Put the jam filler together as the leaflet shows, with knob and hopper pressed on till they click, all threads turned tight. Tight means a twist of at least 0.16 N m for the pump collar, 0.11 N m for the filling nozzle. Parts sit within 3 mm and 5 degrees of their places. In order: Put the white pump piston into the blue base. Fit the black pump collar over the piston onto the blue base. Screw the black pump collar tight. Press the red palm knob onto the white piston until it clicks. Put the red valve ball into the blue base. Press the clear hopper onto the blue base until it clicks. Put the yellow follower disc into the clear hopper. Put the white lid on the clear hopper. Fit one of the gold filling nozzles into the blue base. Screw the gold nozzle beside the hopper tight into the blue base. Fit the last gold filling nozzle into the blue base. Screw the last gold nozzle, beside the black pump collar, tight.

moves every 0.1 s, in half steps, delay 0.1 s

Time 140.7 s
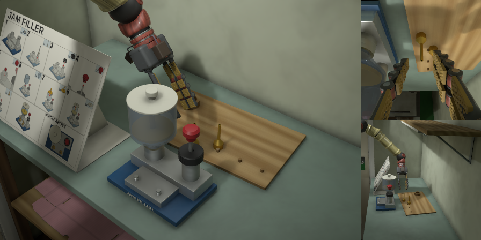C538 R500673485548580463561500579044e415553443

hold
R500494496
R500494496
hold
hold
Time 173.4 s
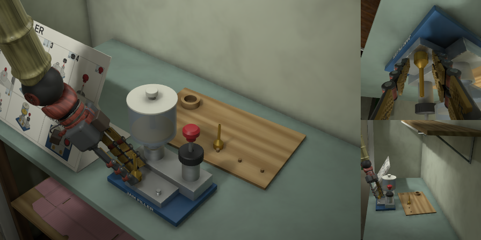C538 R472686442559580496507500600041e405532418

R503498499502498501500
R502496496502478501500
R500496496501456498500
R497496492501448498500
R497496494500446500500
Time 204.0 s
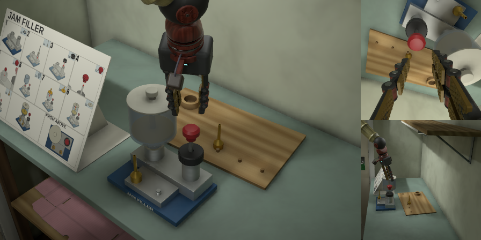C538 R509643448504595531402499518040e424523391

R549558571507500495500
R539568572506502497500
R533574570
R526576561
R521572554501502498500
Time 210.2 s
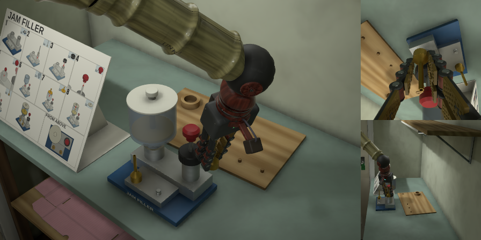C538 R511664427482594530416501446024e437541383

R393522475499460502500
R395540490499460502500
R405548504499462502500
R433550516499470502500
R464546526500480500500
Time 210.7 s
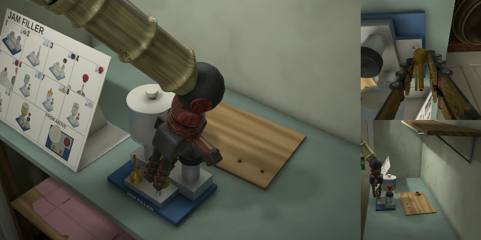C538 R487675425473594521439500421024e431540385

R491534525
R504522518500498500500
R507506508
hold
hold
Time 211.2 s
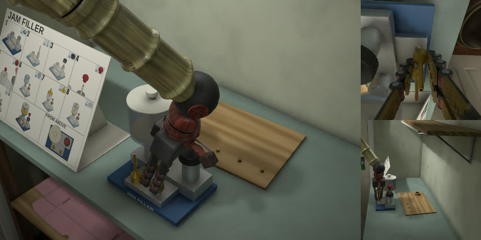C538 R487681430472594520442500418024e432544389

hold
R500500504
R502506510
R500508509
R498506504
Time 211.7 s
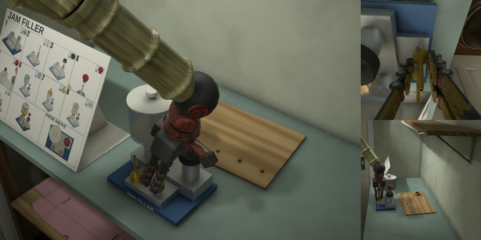C538 R487683431471594520442500418024e433546390

R497504501501500498500
R496506498
R498506499
R498506499
R498506499
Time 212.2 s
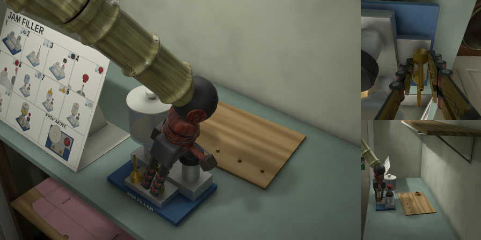C538 R487685431472594520442500418024e433547390

R498504499500504500500
R498500499500522500500
R500498500500544500500
R500498500500568500500
R500498500500584500500
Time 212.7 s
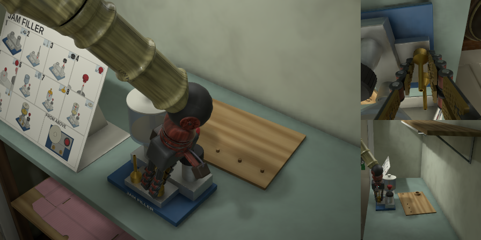C538 R487686432479594528420501440024e431545387

R498498499499590502500
R498498499499590502500
R498498499499590502500
R496498498498590504500
R496498498498590504500
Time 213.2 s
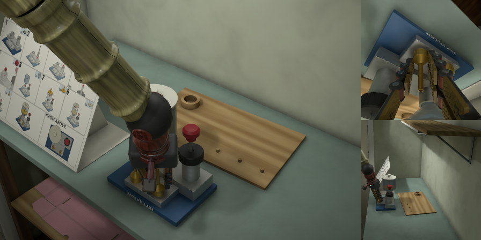C538 R488686432505594535401501511024e424538385

R495498497498590504500
R495498497501590503500
R494498499501588503500
R494498499503580504500
R494498499503572504500
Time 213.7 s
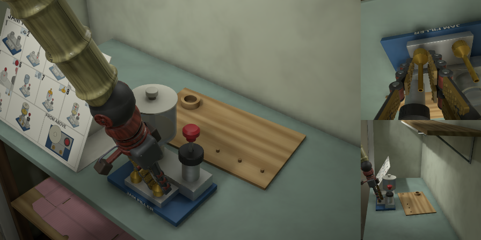C538 R489686431530594518446501584024e423528396

R494496499504568502500
R493496501504572502500
R493496501502574501500e520502556
R493496501502568501500
R493498501503562499517
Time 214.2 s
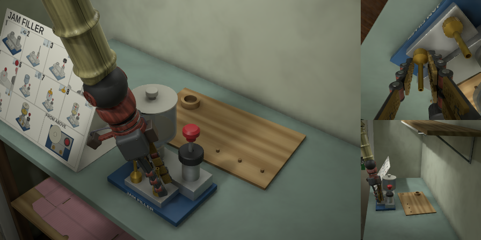C538 R489686431534594497507501600024e430523410

R492498503503536499500
R492498503503512499500
hold
hold
hold
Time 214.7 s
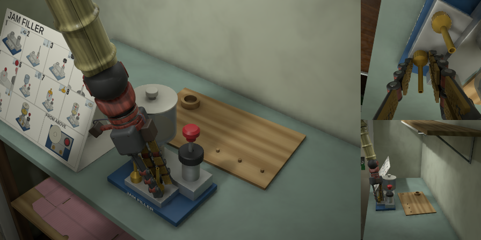C538 R487686431534594492523500597037e430524413

hold
hold
R500496496502498501500
R497496496500478500500
R497498496500456500500
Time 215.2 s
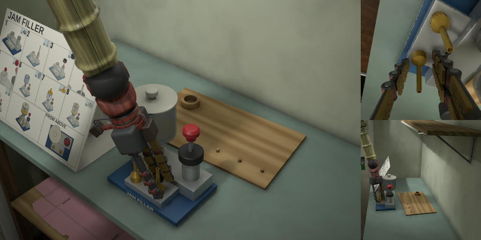C538 R488686432534594495517499599041e430523412

R497498496500440500500
R497498496500432500500
R496498495503430499500
R496500495502432501500
R495500493500434500500
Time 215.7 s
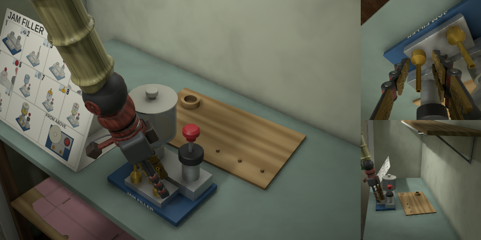C538 R488686432531594515458500591041e426526399

R496500495500430500500
R496500498500418500500
R496500498502410501500e507538461
R497500496502408501500
R501498498503406499500
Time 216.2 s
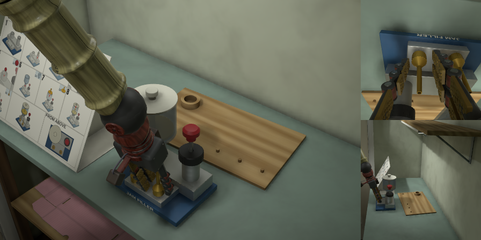C538 R487687431512594532407500537041e422535387

R498498499500406500500
R496496500500408500495
R498496499500408500500
R498498499501406498500
R498498499501406498500
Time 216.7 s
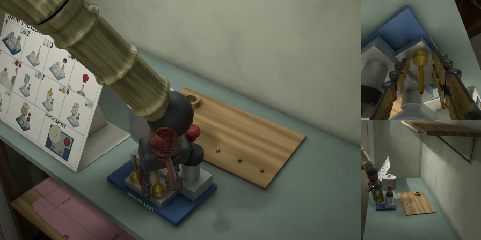C538 R488687431484594530412500452041e430544386

R496498500500414500500
R497498501500430500500
R497498501500452500500
R496496498500478500500
R496496498500494500500
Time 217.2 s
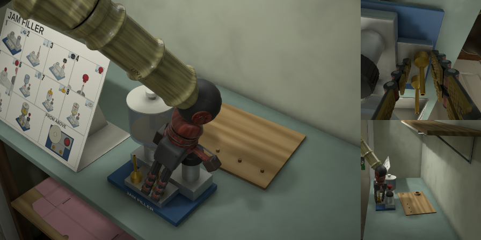C538 R487687431470594517451500413036e435550391

hold
hold
hold
hold
R499496502
hold
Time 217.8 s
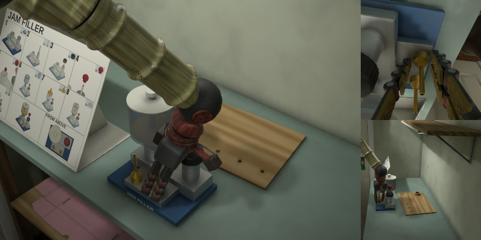C538 R487687431470594517451500413036e435550391

R498498499
hold
hold
R498496499500500500483
hold
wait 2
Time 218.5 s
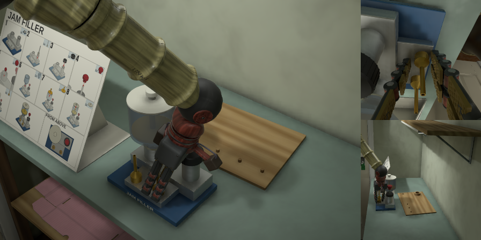C538 R487687431470594517451500413036e435551391

hold
hold
hold
hold
hold
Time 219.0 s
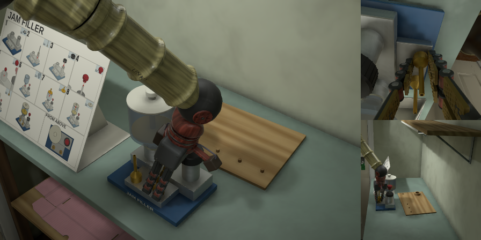C538 R487687431470594516451499413025e435551391

R499496502501500498493
R499496502501504498504
R499496502501522498500
R499496502500544500500
R499496502500568500500
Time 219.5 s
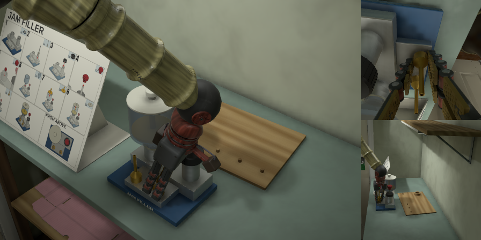C538 R487687431472594520442500419025e434549390

R499496502500584500500
R499496502500592500500
R497496501499594502500
R497496501499594502500
R497496501499592502500
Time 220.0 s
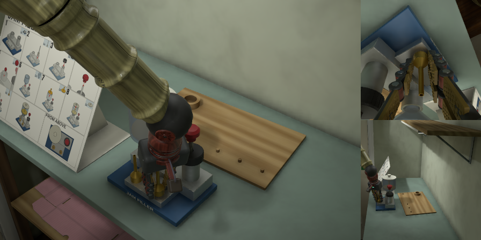C538 R488687431495594534401500486025e426540385

R496496500499592502500
R496496500501592503500
R494496499501592503500
R494496499501590503500
R494496499501584503500
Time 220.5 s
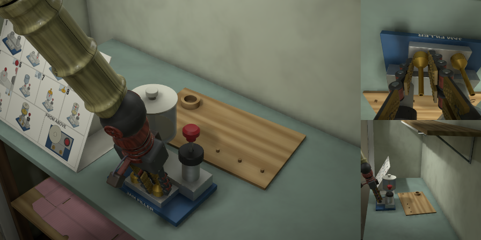C538 R488687431524594526426501567025e421532391

R494496499503576504500
R496494500503572504500
R496494500504574502500
R494494499504580502500
R493496501502572501500
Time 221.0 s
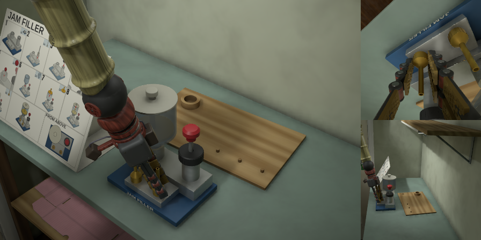C538 R488687431534594504489500599025e431523409

R493496501503556499516
R493496501503532499500
hold
hold
hold
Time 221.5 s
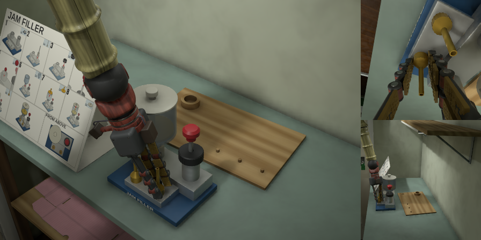C538 R487687431533594492524500597033e431523414

hold
R501502498502494501500
R499498497500476500500
R498496495501454498500
R497496496501438498500
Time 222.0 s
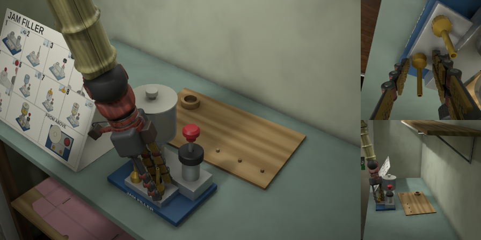C538 R487687431534594496512500599041e431523411

R497498496501430498500
R497498496500426500500
R494500495500426500500
R497500494500426500500
R492500494500414500500
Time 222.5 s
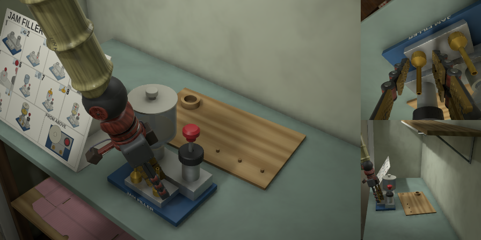C538 R488687432530594517453499588041e422529395

R490500493500396500500
R492500494502388501500
R497500496502398501500
R500500500500406500500
R500500500501406498495
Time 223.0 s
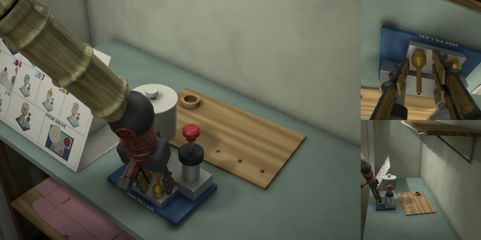C538 R487687431506594533402500520041e416545383

R497498501503406499500
R496496498500408500500
R498494499500408500500
R497496501500408500500
R497498501500420500500
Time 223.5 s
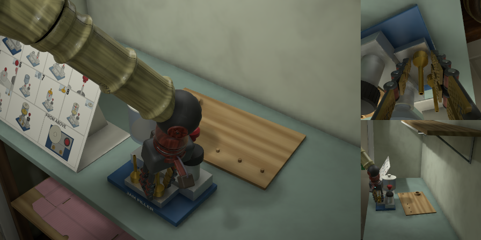C538 R487687431481594529417500445036e425553385

R498496499500438500500
R496496498500464500500
hold
hold
hold
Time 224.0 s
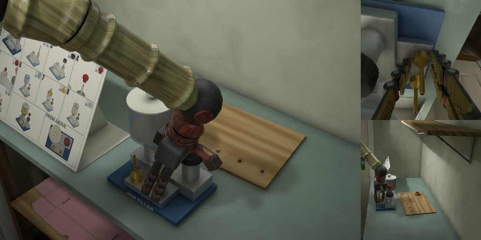C538 R487687431470594516451499413036e429557389

R498496499501502498483
hold
R498496499500500500500
hold
hold
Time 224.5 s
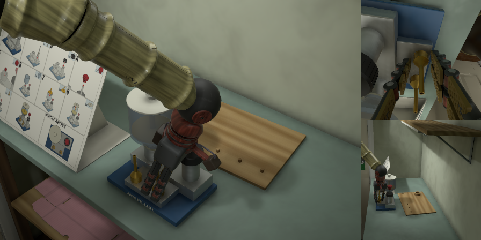C538 R487687431470594517451500413035e429557389

hold
hold
hold
R500496500500502500494
R498496499500520500500
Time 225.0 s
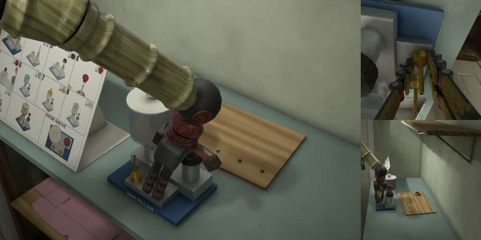C538 R487687431470594517451500413024e429557389

R498496499500544500500
R497498501500568500500
R498498499500586500500
R498498499500592500500
R496498498499592502500
